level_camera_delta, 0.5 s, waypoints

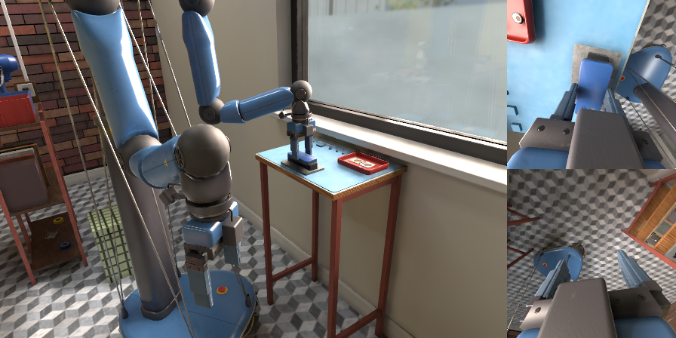R -80 384 451, 0 100 0, -38 0 -93, 94. L 151 445 1160, 2 100 0, -85 1 -52, 51. Base. Camera 495, -2 39 92, 100 6 0

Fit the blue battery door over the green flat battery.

R502500500500500500500 L499502501500500502490 B500500500
